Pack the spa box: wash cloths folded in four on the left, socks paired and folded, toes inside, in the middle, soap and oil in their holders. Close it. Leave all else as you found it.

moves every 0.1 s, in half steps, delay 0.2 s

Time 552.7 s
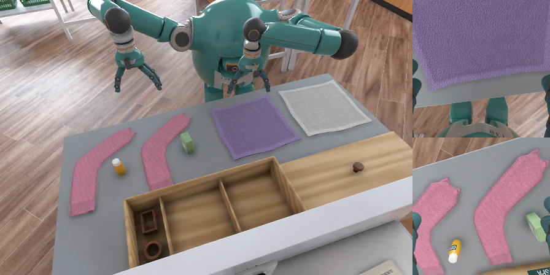C549 R427640431500600501600500508126t500425646i512574647m488574647e393594497 L528659445500600499400500492126t500575645i512426647m488426647e601616442

hold
R500494500e504486504 L500494500
R500478500e512460513 L500478500e496498499
R500460503e521434519 L500462500497500500500e493490498
R500450503497500500500e522424520 L500450500e491476503
R501442501e524420519 L501442501e494464506
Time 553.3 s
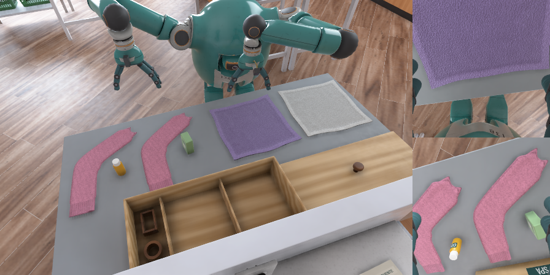C549 R427635432500600501600500508126t500425646i512574647m488574647e396586499 L528654445500600499400500492126t500575645i512426647m488426647e600614442

R500448500e524424513 L499448501e497462508
R500458500e522430509 L500458500e498462510
R500466500e521434507 L500466500e500468511
R500476497503500500500e523434503 L500478500e501476510
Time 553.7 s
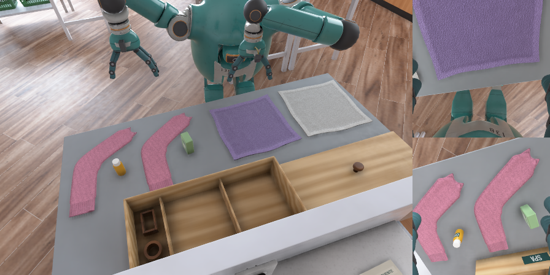C549 R427624432500600500600500507126t500425646i512574647m488574647e401569502 L528643445500600498400500492126t500575645i512426647m488426647e599606444

R500496497e520454498 L499496499503500500500e501494507
Le501504501
hold
L500496500
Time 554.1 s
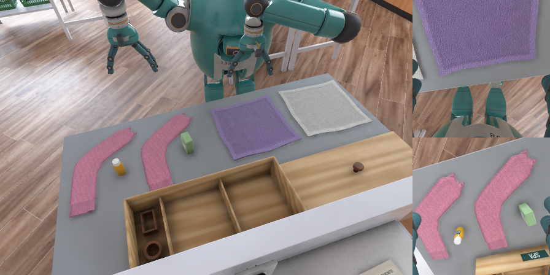C549 R427622432500600501600500507126t500425646i512574647m488574647e405560502 L528641445500600500400500492126t500575645i512426647m488426647e599604446

R500496500
hold
R501500499500498500500
R503502500500496497500
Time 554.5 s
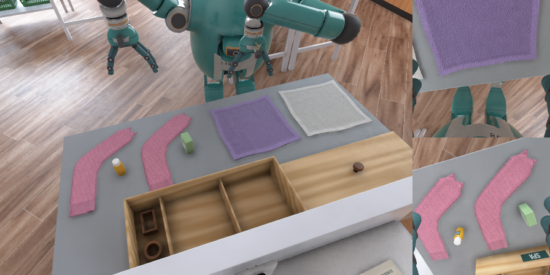C549 R427622431500600501600500507126t500425646i512574647m488574647e405560502 L528641445500600500400500492126t500575645i512426647m488426647e599604446

R506504500497494494500e499502504
R510504499496490490500e498500507
R514506497496488487500e496502507
R518508496493484484500e493506507
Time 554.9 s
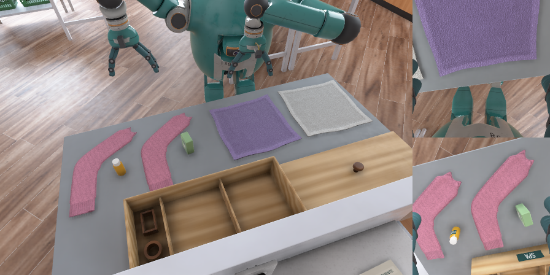C549 R428623431505600500599496512126t500425646i512574647m488574647e404560503 L528641445500600500400500492126t500575645i512426647m488426647e599604445

R521510496492482480500e489508508 L500500500
R524508493489480477500e487508510
R528508492486478477500e487510510
R531510489482476476500e486512511
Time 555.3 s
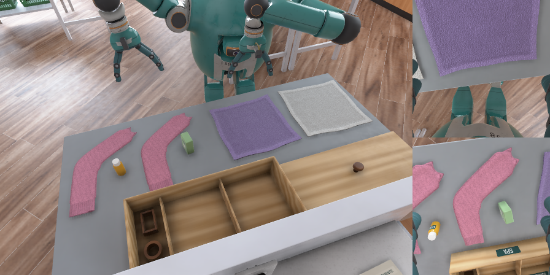C549 R433624430519598495595483526126t500425646i512574647m488574647e402562505 L528640445500600499400500492126t500575645i512426647m488426647e599603446

R533506488479474473500e484514512
R536502488476474473500e484516512
R537502484472474471500e483518511
R537498481468476470500e481518512
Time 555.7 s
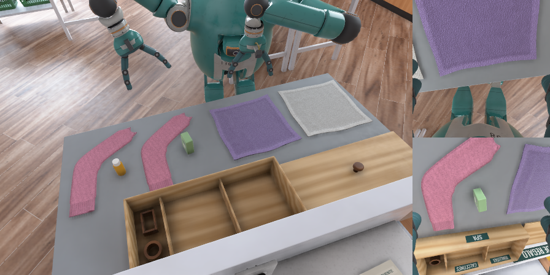C549 R441626427539591486584471547126t500425646i512574647m488574647e399565507 L528641445500600500400500492126t500575645i512426647m488426647e599604445

R534494478464480471500e481520512
R534492475462482472500e481522510
R530490471459484475500e483522508
R525490468457490478500e480524508
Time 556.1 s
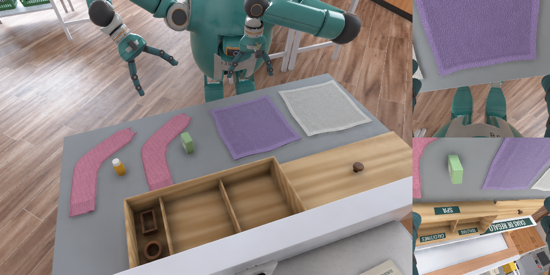C549 R449624422561574473568469567126t500425646i512574647m488574647e395569510 L528641445500600500400500492126t500575645i512426647m488426647e599604445

R519490468454494481500e480526508
R513492468454498484500e481526507
R508498465456504489500e483528503
R501502463459508495500e483528500
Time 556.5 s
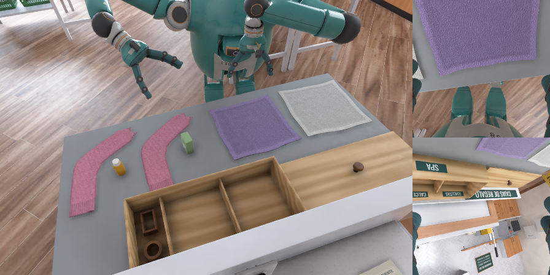C549 R454622415572552455560485578126t500425646i512574647m488574647e391575511 L528640445500600499400500492126t500575645i512426647m488426647e599604446

R495508466463512499500e484528498
R492518469466514505500e486526497
R488530473472516511500e486526494
R486540477477518517500e487526493
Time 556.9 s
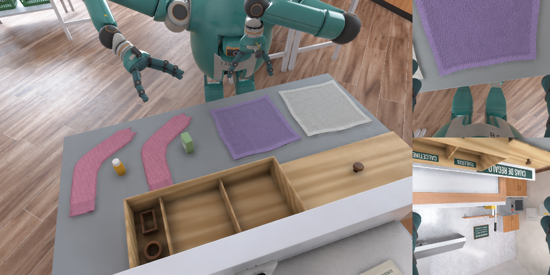C549 R453624406568536436567506574126t500425646i512574647m488574647e387581510 L528640445500600499400500492126t500575645i512426647m488426647e599604445

R488552484484518524500
R487564493492514530500
R487566501498510532500e493522487
R489574508504508535500e492524486
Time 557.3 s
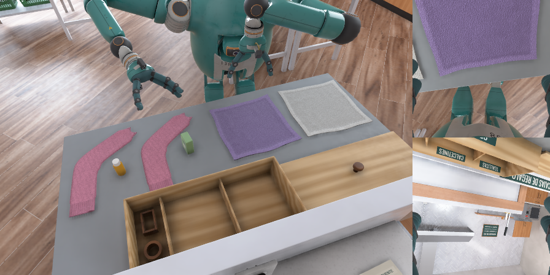C549 R450635403554538424572526564126t500425646i512574647m488574647e385586508 L528640445500600499400500492126t500575645i512426647m488426647e599604445

R491578511508506540500e493522479
R489568508512504541500e496518473
R484556504518504541500e498514472
R486546503520500541500e502514465
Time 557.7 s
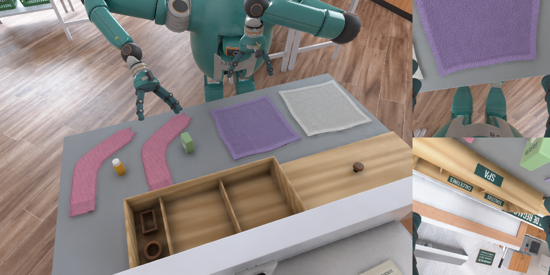C549 R447651404537554425566542563126t500425646i512574647m488574647e384591504 L528640445500600499400500492126t500575645i512426647m488426647e599603446

R487534504525496540500
R490524507528494537500
R495516515530490534500
R501512524533484532500e512498461
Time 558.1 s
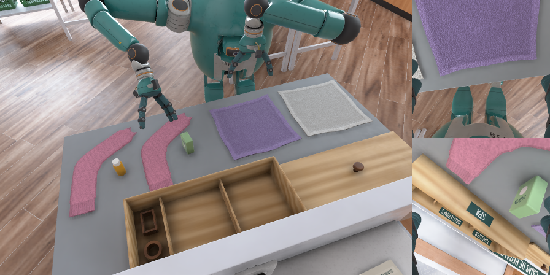C549 R444659406520575437551547572126t500425646i512574647m488574647e385593496 L528640445500600499400500492126t500575645i512426647m488426647e599604445

R506506533533478529500e513492462
R511500537533474526500e515490463
R512498541534474523500
R511492543532474519500
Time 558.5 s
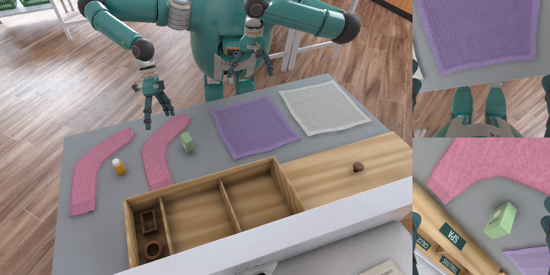C549 R445661413510591460529536589126t500425646i512574647m488574647e387592488 L528640445500600499400500492126t500575645i512426647m488426647e599603446

R511488543531474515500
R511486540528474512500
R509484536524476510500e513486482
R508484531520478509500
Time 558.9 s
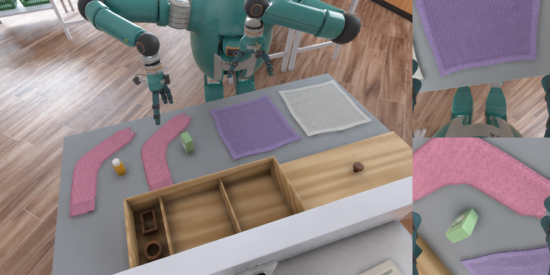C549 R447659423504598483506517598126t500425646i512574647m488574647e390591482 L528640445500600499400500492126t500575645i512426647m488426647e599603446

R507486527517482506500
R505488523515486505500
R504490516511488503500
R503494511507492502500
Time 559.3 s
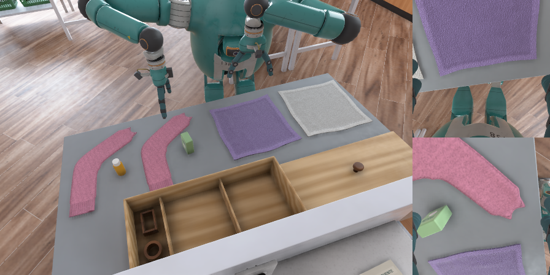C549 R449656429501600497492503600126t500425646i512574647m488574647e392589480 L528640445500600499400500492126t500575645i512426647m488426647e599604445

hold
hold
hold
Rt500507500i500493500m500493500 L499504499500488500500t500492500i500508500m500508500e503486503
R501498499501498501500t500512500i500488500m500488500 L494508497500476500500t500488500i500512500m500512500e506472506
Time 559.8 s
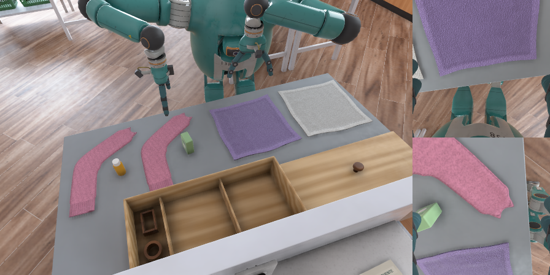C549 R449655431500600500488500599126t500425646i512574647m488574647e392589479 L528640445500600499400500492126t500575645i512426647m488426647e599604445

Rt500511500i500489500m500489500 L490512496500460500500t500489500i500511500m500511500e506458509
R500500500500500500500t500509499i500490499m500490499 L489516494500448500500t500491500i500511500m500511500e501464507
Rt500507500i500489500m500489500 L487518493500440500500t500493500i500511500m500511500
Rt500506500i500489500m500489500 L486518494501436501500t500494500i500511500m500511500
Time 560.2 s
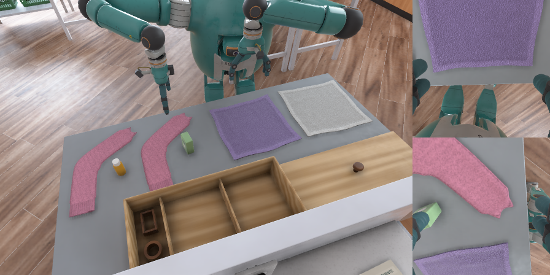C549 R449654431500600500487500599108t500437646i512562647m488562647e392588479 L527643444501600499405500469108t500563646i512438647m488438647e599596447

Rt500506500i500488500m500488500 L486520494501436501500t500494500i500511500m500511500
Rt500507500i500489500m500489500 L487520493500436500500t500494500i500511500m500511500
Rt500507500i500489500m500489500 L487520493500436500500t500493500i500511500m500511500
Rt500508500i500488500m500488500 L485520493500434500500t500492500i500511500m500511500
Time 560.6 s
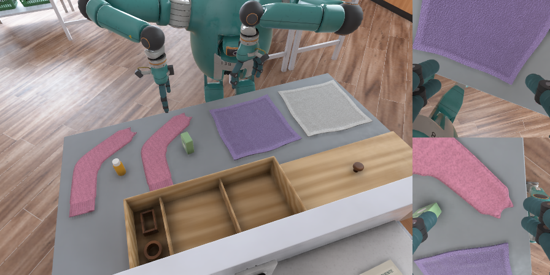C549 R449655431500600500488500599087t500445646i512548647m488548647e392588479 L524647442500600500430500429087t500556646i512451647m488451647e597596446

Rt500508500i500488500m500488500 L485520493500434500500t500491500i500512500m500512500
Rt500509500i500488500m500488500 L487518493500436500500t500491500i500512500m500512500
Rt500509500i500488500m500488500 L489518494500440500500t500491500i500512500m500512500
Rt500509500i500488500m500488500 L489516494500444500500t500491500i500513500m500513500
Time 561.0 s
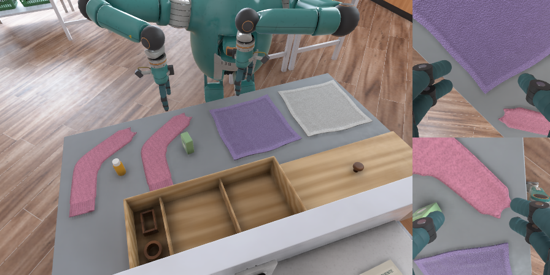C549 R449655431500600500488500599064t500454646i512535647m488535647e392588479 L521651441500600500472500404065t500546646i512464647m488464647e595597445

Rt500512500i500494500m500494500 L490512496500456500500t500489500i500506500m500506500
Rt500512500i500494500m500494500 L493508496500472500500t500488500i500506500m500506500
Rt500512500 L497504497500486500500t500487500i500504500m500504500
Rt500503499i500498499m500498499 L500502500t500497499i500502499m500502499
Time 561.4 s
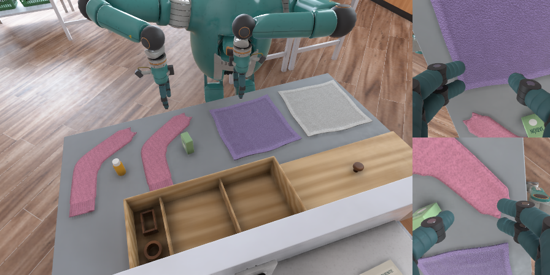C549 R449655431500600500488500599041t500466646i512524647m488524647e392588479 L518654440500600500508500400041t500535646i512476647m488476647e593597445

Rt500507498i500493498m500493498 Lt500493498i500507498m500507498
Rt500504500i500499500m500499500 L500500500t500495500i500501500m500501500
Lt500492498i500505499m500505499
Ri500501501m500501501 Lt500485495i500510497m500510497
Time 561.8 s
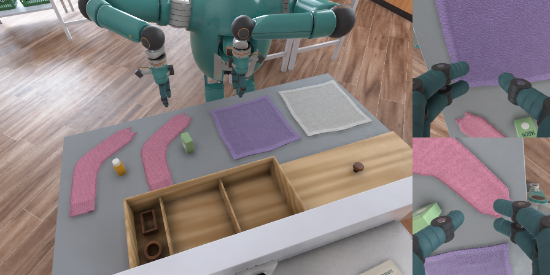C549 R449655431500600500488500599027t500475645i512519646m488519646e392588479 L518655439500600500512500401027t500525645i512481646m488481646e593597445

Rt500508497i500494498m500494498 Lt500499500i500498500m500498500 B497504506
Rt500502500i500501500m500501500 Lt500503502 B493512515
Li500493502m500493502 B488520525
B484525533
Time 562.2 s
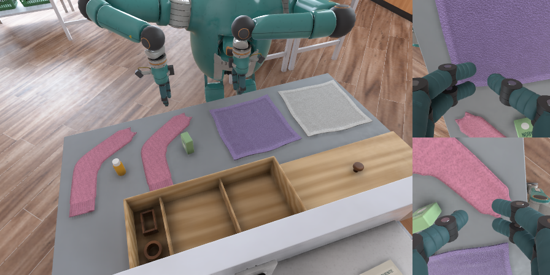C549 R451655431500600500486500599019t500480644i512517646m488517646e395588478 L520655440500600500513500401014t500516643i512485645m488485645e596597448

B481529538
B480530539
B481529538
B484525533
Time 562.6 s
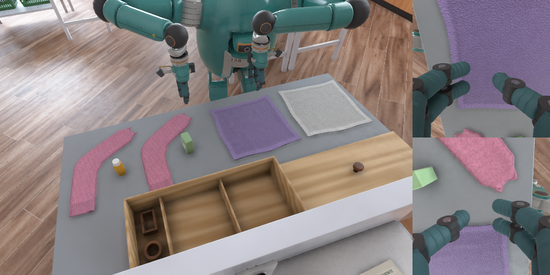C549 R470655432500600500478500598024t500479646i512520646m488520646e409588474 L538655448500600500522500402023t500521645i512480646m488480646e611597461

B488519525
B492511515
hold
hold
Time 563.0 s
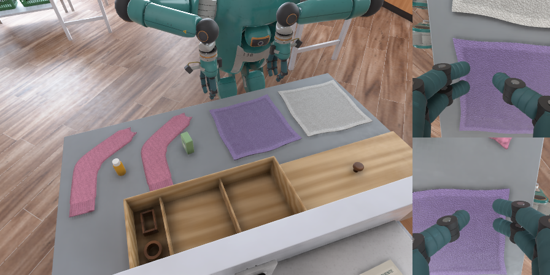C549 R493654437499600500468500595024t500479646i512520646m488520646e428588472 L559654459500600500532500405023t500521645i512480646m488480646e630597481

hold
hold
hold
hold
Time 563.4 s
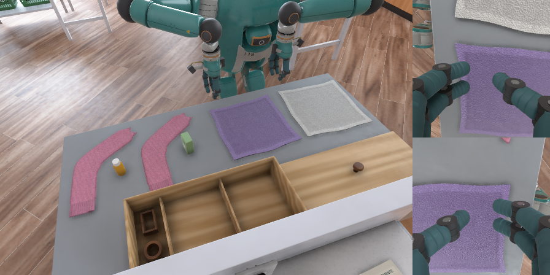C549 R492655437500600500467500595024t500479646i512520646m488520646e427588472 L558655459500600500532500405023t500521645i512480646m488480646e630597480

hold
R501520510 L493520507
R504544524 L484544515
R505572540499502499500 L475572526500502500500
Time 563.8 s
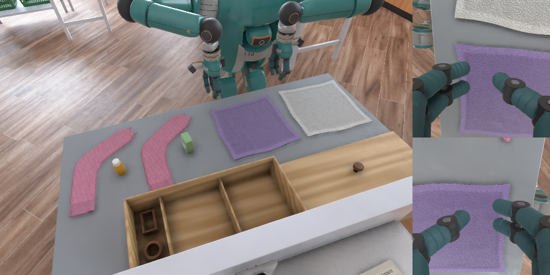C549 R493655437500600500467500595024t500479646i512520646m488520646e427589472 L558655460500600500532500405023t500521645i512480646m488480646e630598480

R506590547499504499500 L470590532
R506594547 L470594532499502499500
R506586538499502499500 L476586524
R504570524 L486570514
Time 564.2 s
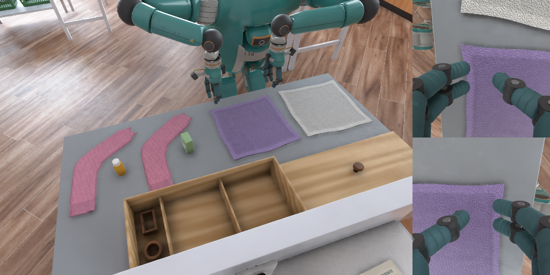C549 R494672446500600500469500595024t500479646i512520646m488520646e427593471 L553672466500600500531500405023t500521645i512480646m488480646e625608477

R501554510 L493554507
R500542503e512506486 L497542503499500501500
R500536500e512508486 L500536500
R501520499 L500520500
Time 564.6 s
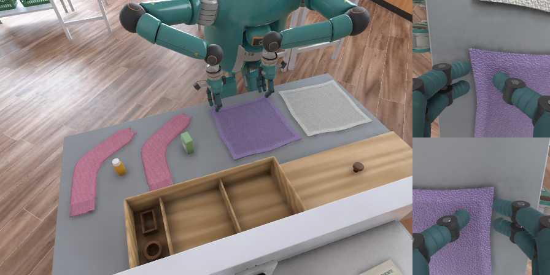C549 R495686451500600499470501595024t500479646i512520646m488520646e429597467 L550686468501600499531499405023t500521645i512480646m488480646e623616476

hold
hold
R499504499t500503500i500496500m500496500 L501506499t500497501i500504500m500504500
R500504497t500504500i500495500m500495500 L501506496
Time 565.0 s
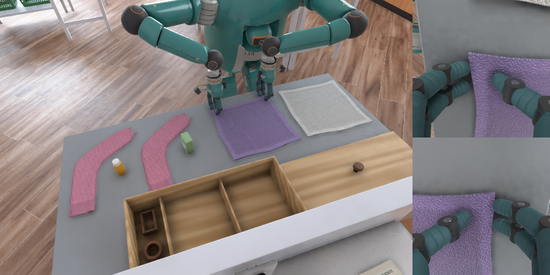C549 R495689450501600498470502595023t500480645i512520646m488520646e429597467 L550689468501600498531498405023t500520645i512480646m488480646e622616476

R501504496 L501506496t500497501i500505500m500505500
R500504494t500504501i500495500m500495500 L501506496t500496500i500505500m500505500
R500504494t500503501i500495500m500495500 L501506496t500496500i500505500m500505500
R501504496t500503501i500495500m500495500 L501506496i500505500m500505500
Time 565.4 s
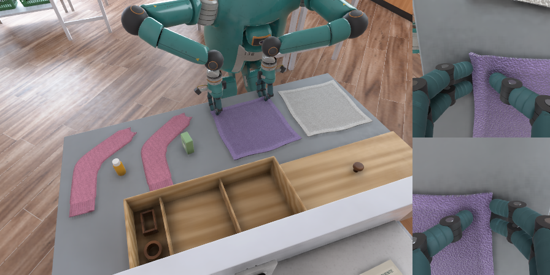C549 R495689449501600498470502595015t500484645i512516646m488516647e429598466 L550688467501600498531498405015t500516645i512484646m488484646e623616476

R500504497t500504501i500495500m500495500 L501506496t500497501i500505500m500505500
R499504496i500495500m500495500 L501504496t500497501i500505500m500505500
R500504494t500504500i500494500m500495500 L501504496i500505500m500505500
R500506494t500499500i500493499m500495500 L501506496t500497501i500505500m500505500
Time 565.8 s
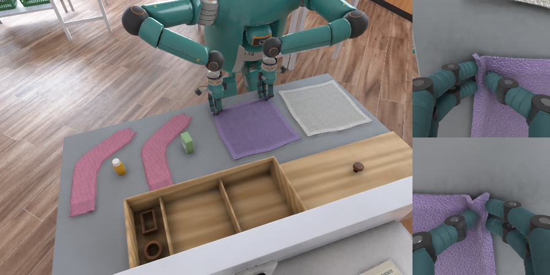C549 R496689448501600498470502595006t500488645i512512647m488510647e430598466 L551689466501600498531498405005t500512645i512490647m488490647e623616476

Ri500497499m500494500 Lt500496501i500506500m500506500
Rm500494500 L501506499t500501500i500507499m500506499
Rm500493499 Li500508499m500507499
R499502496t500509497i500489496m500493496 L501504499t500494498i500507497m500507497
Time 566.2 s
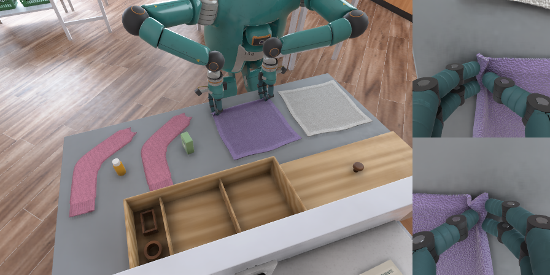C549 R496689448501600499470501595004t500488645i512512648m488506647e430598465 L551688465501600498531498405000t500510646i512492648m488493648e623616476

R503486489t500518492i500482493m500487492 L504488490t500484493i500513493m500513493
R506466477t500525486i500477489m500481488 L509468478t500475487i500519489m500519489
R511442465m500482489 L512444461501500501500t500474485i500520488m500521488
R515428452501500501500m500482490 L516430448503500500500i500519489
